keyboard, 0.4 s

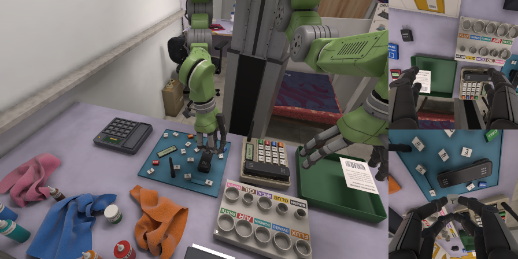R 56 467 417, 22 97 -15, 54 0 84, 17, tips 18 -17 146, 18 16 146, -18 6 146, -18 -5 146. L 325 362 270, 0 100 0, -98 0 22, 126, tips 18 74 147, 18 -74 147, -18 -74 147, -18 74 147. Base. Camera 579, -2 68 74, 100 3 0

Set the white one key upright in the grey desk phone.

R> a92 r34 w35 e19 x15
